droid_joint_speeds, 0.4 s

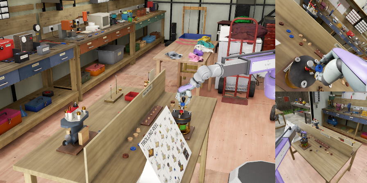R joints -45 89 162 -28 -64 51, 614 472 189, 0 -1 -100, 100 2 0, 21, tips 14 29 122, 24 65 123, 6 65 123, -8 29 69, -17 31 59. Torso joints 701. Base. Camera 278 2129 907, 33 -87 -36, -93 -36 0

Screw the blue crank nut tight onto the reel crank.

[0.10, 0.00, -0.022, 0.42, 0.24, -0.79, 0.98, 0.003, 0.035, -0.015, -0.004, -0.022, -0.005, 0.000, -0.025, -0.008, 0.001, -0.003, -0.011, 0.003, -0.004, -0.019, 0.000, 0.000, 0.000, 0.000]
